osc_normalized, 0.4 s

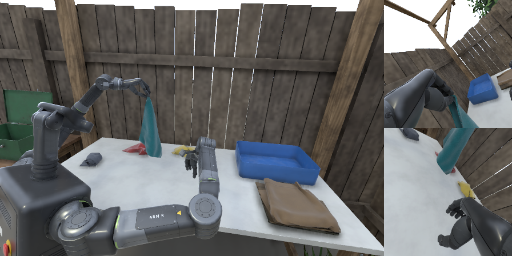R 593 -215 114, 0 0 -100, 51 86 0, 58, tips 15 10 124, 21 83 125, 4 83 125, -13 83 122, -28 86 109. L 599 94 466, 50 -50 -70, -50 50 -71, 0, tips 13 -38 124, 21 -50 126, 3 -51 126, -12 -47 121, -27 -49 110. Base. Camera -48 -642 641, 78 52 -35, 57 -82 4

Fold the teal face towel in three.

[0.002, 0.000, -0.002, 0.003, -0.002, 0.000, -0.21, 0.000, 0.000, 0.000, 0.000, 0.000, 0.000, 0.000, 0.000, 0.000, 0.000, 0.000, 0.000, 0.000, 0.000, 0.000, 0.002, -0.001, -0.001, 0.008, 0.009, -0.001, 1.00, 0.000, 0.000, 0.000, 0.000, 0.000, 0.000, 0.000, 0.006, -0.003, 0.000, 0.000, 0.000, 0.000, 0.000, 0.000, -0.205, -0.599, 0.237]
